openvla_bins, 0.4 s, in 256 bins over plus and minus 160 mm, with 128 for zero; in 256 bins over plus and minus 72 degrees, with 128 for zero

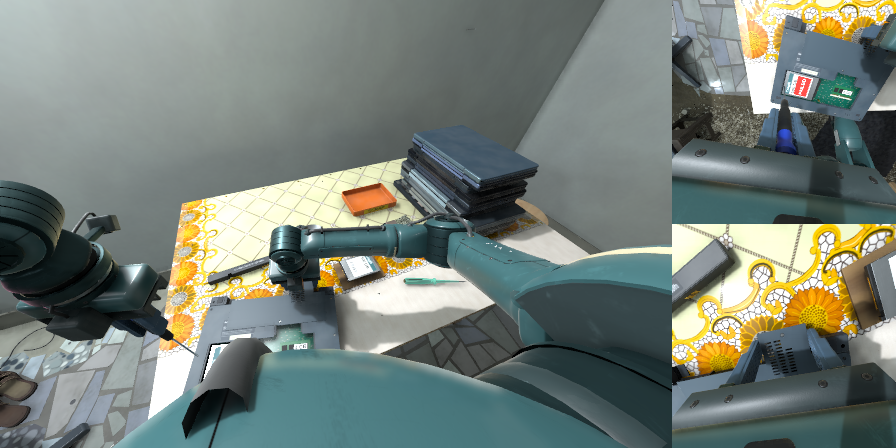R -93 159 602, 0 57 82, 99 -8 6, 63. L -274 150 333, 0 71 71, 99 -7 7, 17. Base. Head -20 45. Camera 572, 0 -71 -71

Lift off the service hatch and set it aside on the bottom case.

128 129 129 128 128 128 174 128 128 128 128 128 128 0 128 128 128 128 128
